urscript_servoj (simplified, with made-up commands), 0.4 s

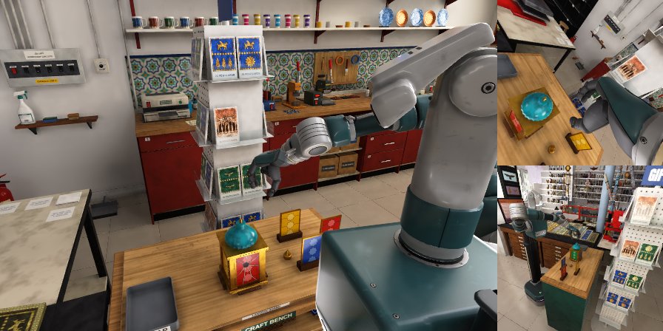R joints 124 24 -109 112 75 -45 61, 503 114 1102, 16 10 -98, 74 64 19, 40, tips 15 19 124, 24 74 125, 6 74 125, -10 40 66, -22 39 59. Torso joints 670. Base. Camera -198 266 1482, 91 -15 -40, -17 -99 -2
servoj([2.1635, 0.4207, -1.8959, 1.9620, 1.3017, -0.7869, 1.0677])
rq_move(149)
set_thumb([0.015, 0.019, 0.124])
set_index([0.024, 0.074, 0.125])
set_middle([0.006, 0.074, 0.125])
set_ring([-0.010, 0.040, 0.066])
set_little([-0.022, 0.039, 0.059])
set_torso([0.670])
set_base([0.000, 0.000, 0.0000])

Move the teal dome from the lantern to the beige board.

servoj([2.1925, 0.1720, -1.8883, 1.8433, 1.3908, -0.9904, 1.3982])
set_thumb([0.015, 0.019, 0.125])
set_ring([-0.010, 0.040, 0.065])
set_little([-0.021, 0.039, 0.059])
set_base([0.000, 0.000, -0.0004])
